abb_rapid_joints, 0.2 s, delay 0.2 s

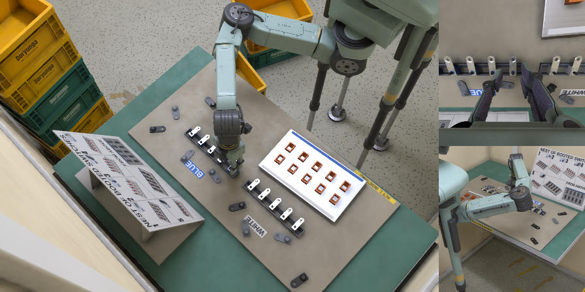R joints 63 104 -82 105 -76 92 -133, 705 -71 62, 3 0 -100, 6 100 0, 36. Torso joints 618. Base. Camera 1084 375 1376, -27 -35 -90, -68 73 -8
MoveAbsJ [62.9,103.8,-82.5,105.3,-75.9,92.4,-133.0], vmax, fine, tool0;
g_MoveTo 35.6;
Set_torso [618.4];
Set_base [0.0,0.0,0.0];

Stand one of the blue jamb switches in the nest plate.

MoveAbsJ [63.4,102.6,-83.8,107.6,-78.9,89.6,-131.7], vmax, fine, tool0;
Set_base [-0.1,-0.1,0.0];
